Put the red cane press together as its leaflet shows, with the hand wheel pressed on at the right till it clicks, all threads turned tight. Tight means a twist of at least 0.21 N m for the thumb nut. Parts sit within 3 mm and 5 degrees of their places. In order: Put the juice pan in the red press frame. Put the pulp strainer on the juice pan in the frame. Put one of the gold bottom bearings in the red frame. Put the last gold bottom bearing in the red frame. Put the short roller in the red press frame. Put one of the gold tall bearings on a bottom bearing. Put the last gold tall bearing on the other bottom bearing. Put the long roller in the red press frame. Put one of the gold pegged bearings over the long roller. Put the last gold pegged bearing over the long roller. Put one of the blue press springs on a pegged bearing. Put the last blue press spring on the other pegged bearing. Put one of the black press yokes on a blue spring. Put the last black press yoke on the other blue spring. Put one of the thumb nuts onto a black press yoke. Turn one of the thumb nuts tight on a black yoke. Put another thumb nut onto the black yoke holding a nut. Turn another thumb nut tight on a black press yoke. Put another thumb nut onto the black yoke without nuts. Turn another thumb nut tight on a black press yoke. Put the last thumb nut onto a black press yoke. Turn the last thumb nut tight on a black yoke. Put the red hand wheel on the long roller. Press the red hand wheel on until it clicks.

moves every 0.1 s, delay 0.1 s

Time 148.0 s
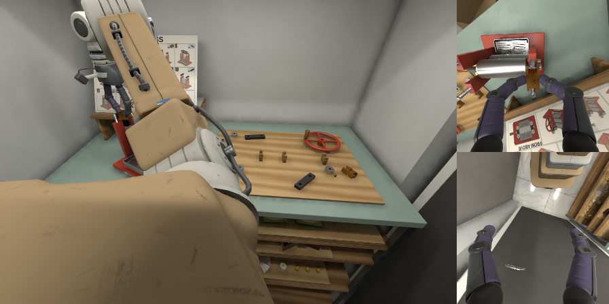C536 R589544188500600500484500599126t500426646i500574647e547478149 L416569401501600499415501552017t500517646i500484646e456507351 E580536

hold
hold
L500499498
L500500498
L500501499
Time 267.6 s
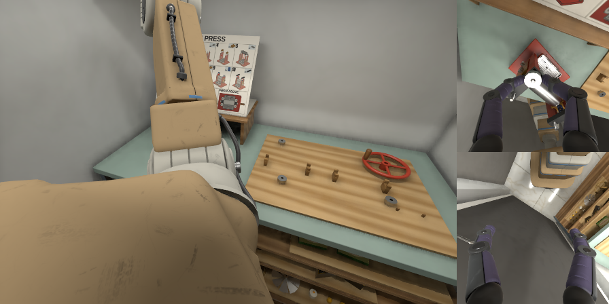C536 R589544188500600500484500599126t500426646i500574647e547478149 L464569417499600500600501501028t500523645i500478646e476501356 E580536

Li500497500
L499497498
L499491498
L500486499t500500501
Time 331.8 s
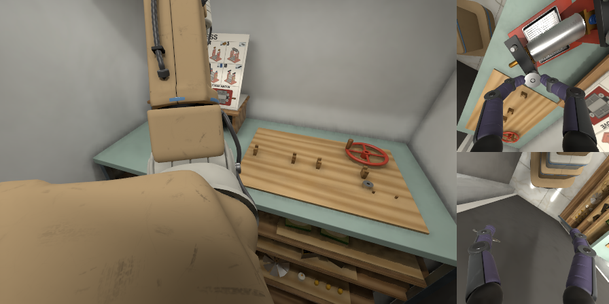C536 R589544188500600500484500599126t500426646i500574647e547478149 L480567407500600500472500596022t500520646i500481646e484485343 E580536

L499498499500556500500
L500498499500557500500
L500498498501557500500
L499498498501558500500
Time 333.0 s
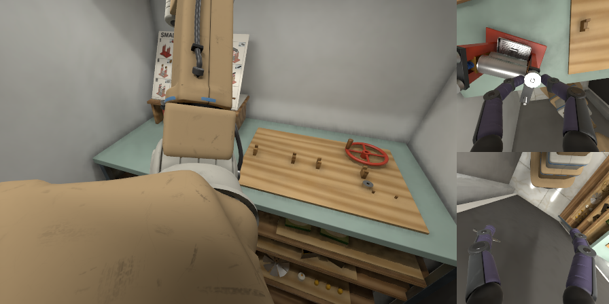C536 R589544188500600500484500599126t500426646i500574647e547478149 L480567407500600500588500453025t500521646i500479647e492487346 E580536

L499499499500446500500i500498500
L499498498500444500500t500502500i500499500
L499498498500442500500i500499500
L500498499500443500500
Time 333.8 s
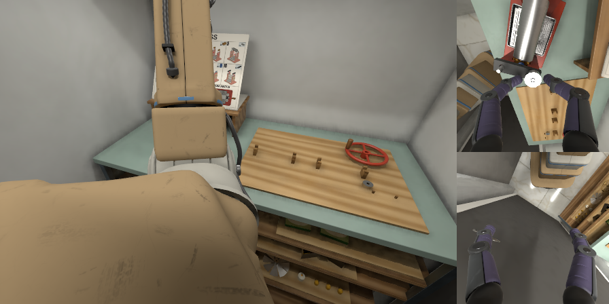C536 R589544188500600500484500599126t500426646i500574647e547478149 L480567407501600500536500593035t500526646i500474647e485485343 E580536

L500498499500443500500e497501501
L499498499500443500500
L499498499500443500500
L499499499500444500500
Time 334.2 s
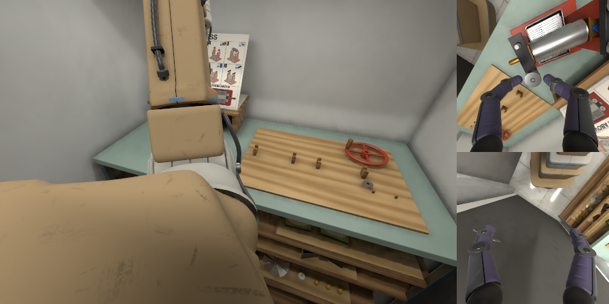C536 R589544188500600500484500599126t500426646i500574647e547478149 L480567407500600500461500592036t500526646i500474647e482486343 E580536

L499499498500444500500
L500498498500443500500
L500498499499443499500
L499499499499444499500
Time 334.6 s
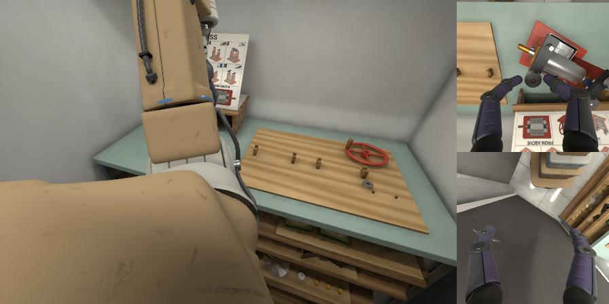C536 R589544188500600500484500599126t500426646i500574647e547478149 L480567407500600501405500530036t500526646i500474647e478487344 E580536

L499499499500442500500
L499499499500444500500
L499498499500444500500
L500499498499443500500
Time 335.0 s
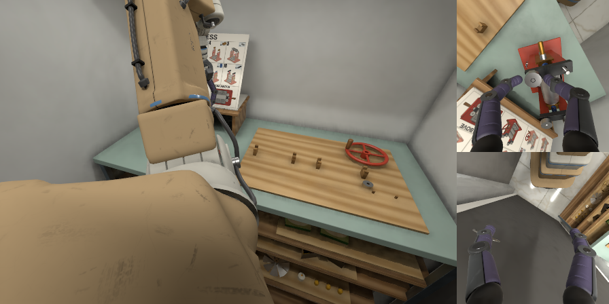C536 R589544188500600500484500599126t500426646i500574647e547478149 L480567407500600501421501439036t500526646i500474647e475490347 E580536

L500499498499445499500t500495500i500505500e499508507
L499499499500450499500
L499498499500460500500i500505500
L499498498500476500500t500495500i500505500
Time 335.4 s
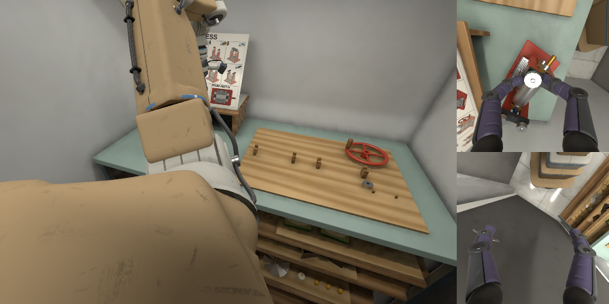C536 R589544188500600500484500599126t500426646i500574647e547478149 L480567407501600500491500400029t500523646i500477647e473494350 E580536

Lt500501500i500505500
Lt500499500i500502500
Lt500496498i500508497
L499499499500503500500t500491497i500514495
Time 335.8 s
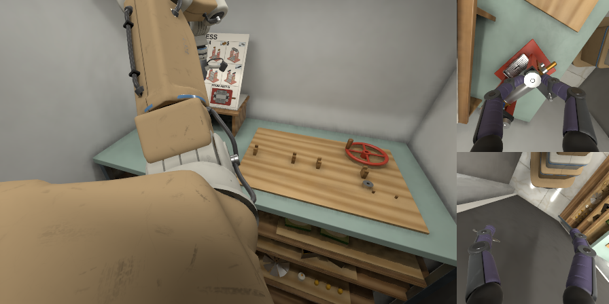C536 R589544188500600500484500599126t500426646i500574647e547478149 L480567407501600501512500401026t500522646i500479647e473495350 E580536

L499499499500519500500t500489496i500517493
L499498498500538500500i500516494
L499498498500550500500t500489497
L499498498501555501500
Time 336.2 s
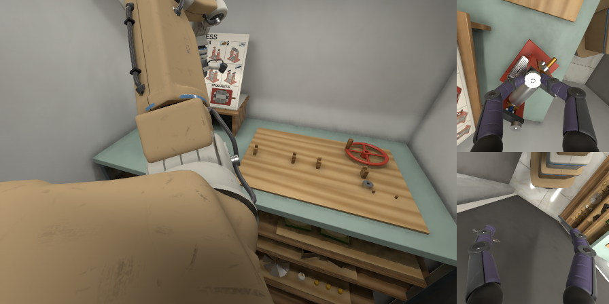C536 R589544188500600500484500599126t500426646i500574647e547478149 L480567407501600500483500401023t500520645i500481646e473494350 E580536

L499498499501556500500
L499498499500557500500
L499498499500557500500
L499498499501558500500
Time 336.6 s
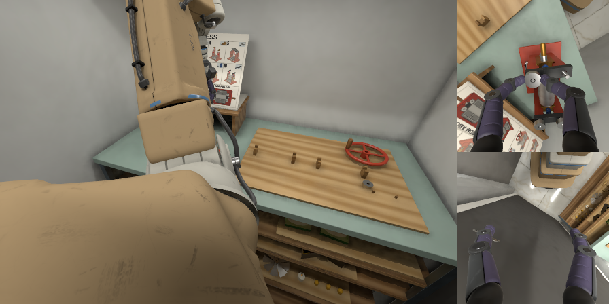C536 R589544188500600500484500599126t500426646i500574647e547478149 L480567407500600500422500438023t500520646i500481646e476490347 E580536

L499498499501556500500
L499498499501557500500
L499498499500557500500
L499498499500557500500
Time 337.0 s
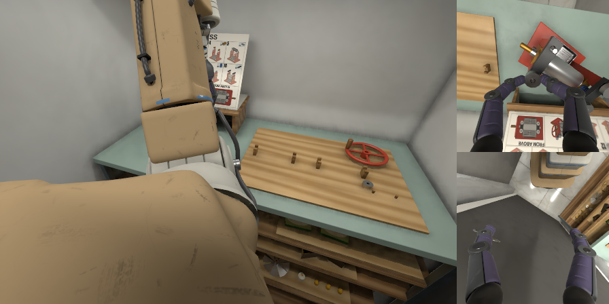C536 R589544188500600500484500599126t500426646i500574647e547478149 L480567407500600500402500519023t500520646i500481646e478487345 E580536

L500498499501556500500e511495496
L499498499501557500500
L499498499501558500500
L500498499500556500500
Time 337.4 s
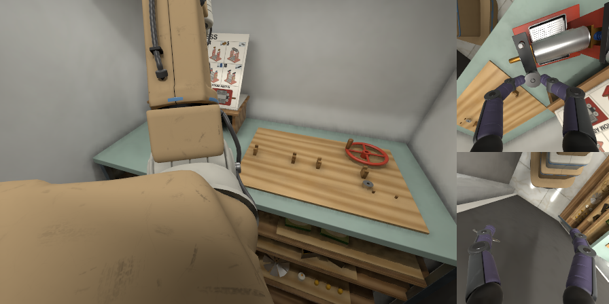C536 R589544188500600500484500599126t500426646i500574647e547478149 L480567407500600500462500592023t500520646i500481646e483486343 E580536

L500498499500556500500
L499498499501557500500
L499498498501557500500
L499498498500557500500
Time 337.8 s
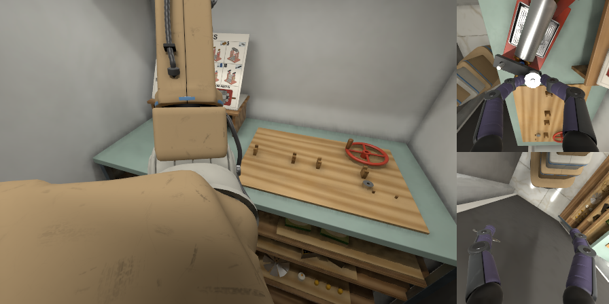C536 R589544188500600500484500599126t500426646i500574647e547478149 L480567407500600500535500594023t500520646i500480646e487485343 E580536

L499498499500556500500
L499498499500557500500
L499498498500558500500
L499499498500555500500t500492497i500512496
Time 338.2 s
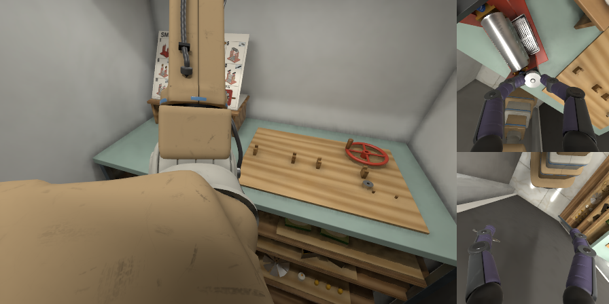C536 R589544188500600500484500599126t500426646i500574647e547478149 L480567407500600501594500534023t500520646i500481646e490486344 E580536

L499498498500549500500t500497499i500504499
L499498498500538500500t500501500i500499500
L499499499500505500500t500503500i500497500
L499499499500471499500t500505500i500496500
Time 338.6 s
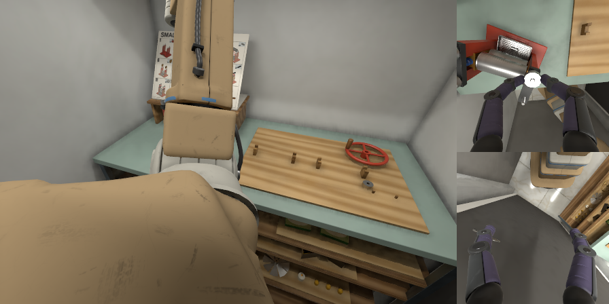C537 R589544188500600500484500599126t500426646i500574647e547478149 L480567407500600501591500459024t500520646i500480647e493488346 E580536

L499498498500452499500t500506500i500495500
L499498499500444499500t500504500
L499498499500443500500i500498500
L500498499500443500500
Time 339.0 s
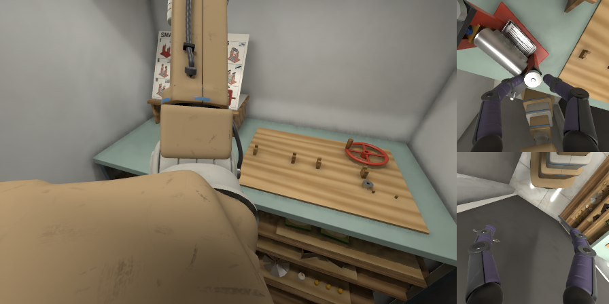C536 R588544188500600500484500599126t500426646i500574647e547478149 L480567407501600500599499513035t500527646i500475647e490486345 E580536

L500498499500442500500
L499498499500443500500
L499498498500443500500
L499499498500443500500
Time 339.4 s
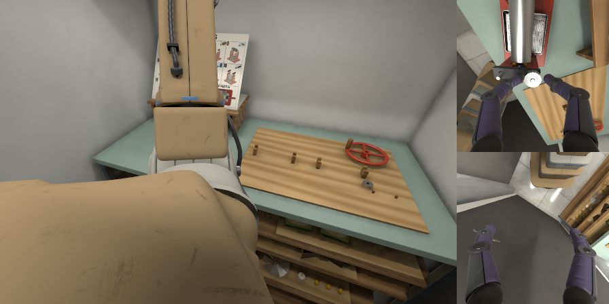C536 R589544188500600500484500599126t500426646i500574647e547478149 L480567407501600500555499584036t500527646i500474647e486485343 E580536

L499499499500443500500
L499498499500443500500
L500498499500444500500
L500498499500442500500
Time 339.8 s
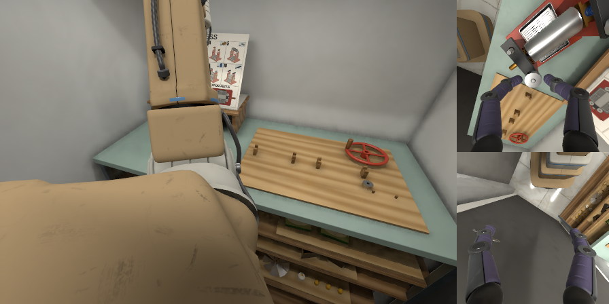C536 R589544188500600500484500599126t500426646i500574647e547478149 L480567407500600501472500596036t500527646i500474647e482485343 E580536

L499499499499444500500
L499499499499443499500e496504504
L499499499500443500500
L499498498500443500500
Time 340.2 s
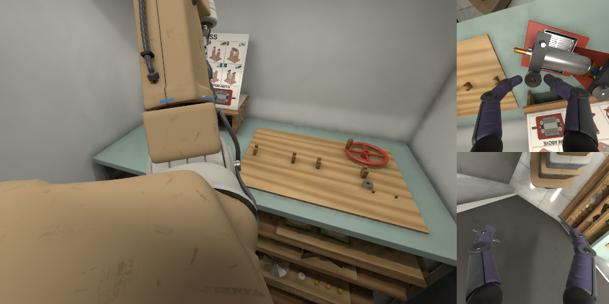C536 R589544188500600500484500599126t500426646i500574647e547478149 L480568407501600500409501541036t500527646i500474647e479487344 E580536

L499498498500442500500
L499499499500443500500
L499499499500443499500
L499499499499443499500
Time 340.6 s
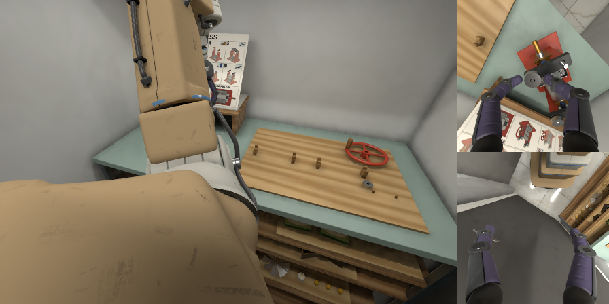C536 R589544188500600500484500599126t500426646i500574647e547478149 L480567407500600501406500467036t500527646i500474647e476489346 E580536

L499498499499443500500
L500498499500445500500t500495500i500505500
L500499498500450500500
L499499498500460500500t500495500i500505500
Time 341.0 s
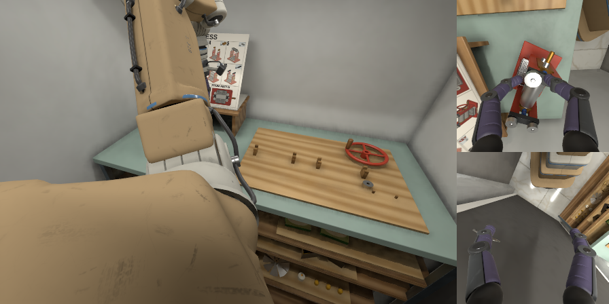C536 R589544188500600500484500599126t500426646i500574647e547478149 L480568407500600500464500407036t500527646i500474647e473493349 E580536

L499499499500476500500t500495500i500505500
L499498499t500499500i500501500
Lt500496499i500507498
L499499498500500500500t500492497i500513495
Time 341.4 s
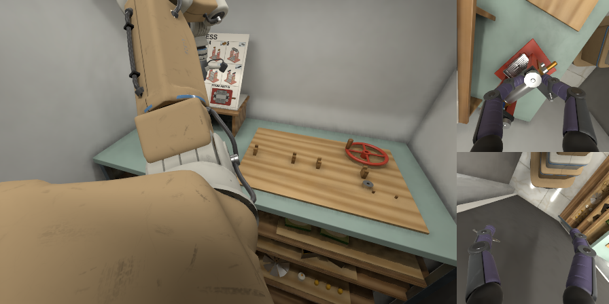C536 R589544188500600500484500599126t500426646i500574647e547478149 L480568407500600501512501401027t500522647i500478647e472495351 E580536

Lt500488496i500517494
Lt500489496
L500498499500504500500t500489496i500517494
L500498499500520500500
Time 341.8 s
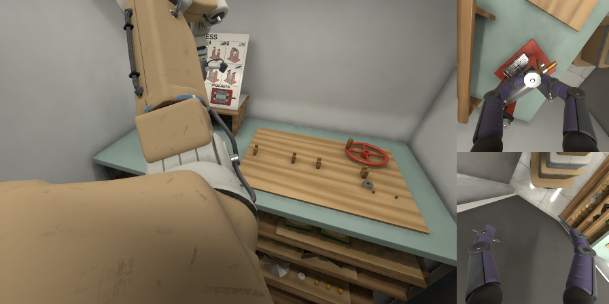C536 R589544188500600500484500599126t500426646i500574647e547478149 L480568407500600500512500401024t500521646i500479646e472495351 E580536

L499498499500537500500
L499498499500549500500e506491493
L499498499501554500500
L499498498501556500500
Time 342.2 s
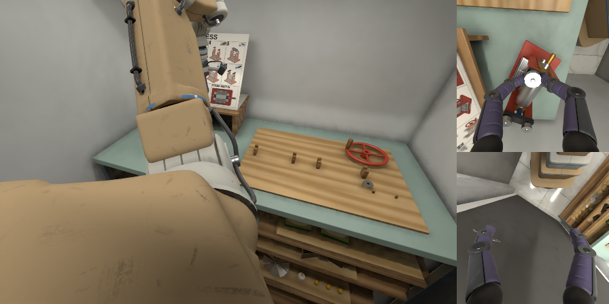C536 R589544188500600500484500599126t500426646i500574647e547478149 L480568407500600500474500404024t500521646i500480646e474493349 E580536

L499498498500558500500
L500498499500557500500
L500498499500557500500
L499498499501558500500
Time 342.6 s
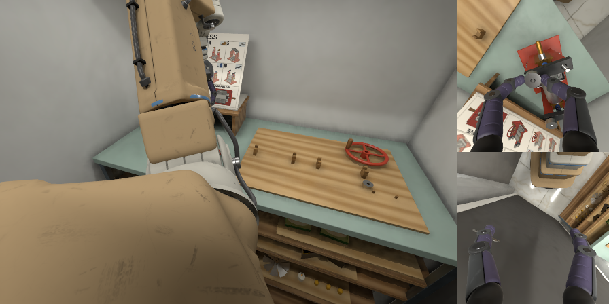C536 R589544188500600500484500599126t500426646i500574647e547478149 L480568407500600500406500465024t500521646i500480646e476489346 E580536

L499498498501558500500
L499498498500558500500
L499498499500556500500
L499498499501556500500
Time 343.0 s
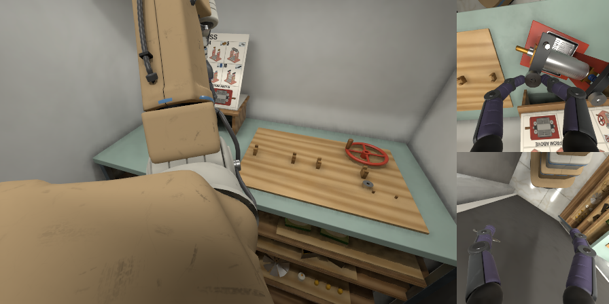C536 R589544188500600500484500599126t500426646i500574647e547478149 L480568407500600500414500550024t500521646i500480646e479487344 E580536

L499498498501558500500
L499498498501558500500
L499498499500558500500
L499498499500557500500
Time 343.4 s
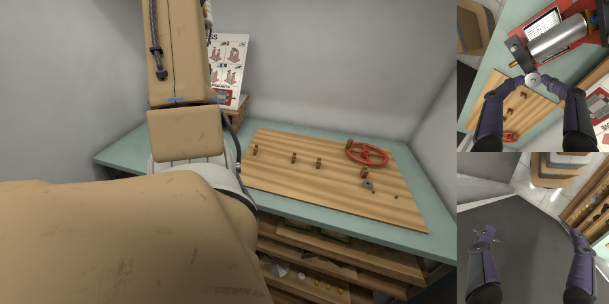C536 R589544188500600500484500599126t500426646i500574647e547478149 L480568407500600500471500596024t500521646i500480646e483485343 E580536

L499498499501558500500
L499498499501558500500e513501502
L499498499501556500500
L499498499500556500500
